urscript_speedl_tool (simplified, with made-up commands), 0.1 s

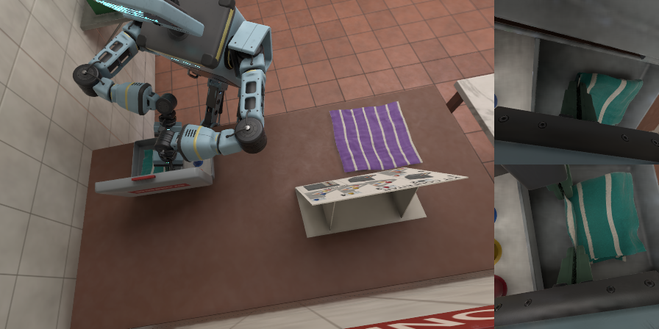R -455 983 566, -20 83 -51, -94 -30 -13, 3. L -442 985 462, -30 95 -8, -94 -31 -11, 3. Base. Camera 1816, -10 90 43, 99 11 0

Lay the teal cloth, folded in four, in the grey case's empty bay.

right: speedl(in_tool([0.000, 0.000, 0.000, 0.00, 0.00, 0.00]), a=5)
right: rq_move(193)
left: speedl(in_tool([-0.002, -0.002, -0.001, 0.00, 0.00, 0.00]), a=5)
left: rq_move(194)
set_base([0.000, 0.000, 0.00])
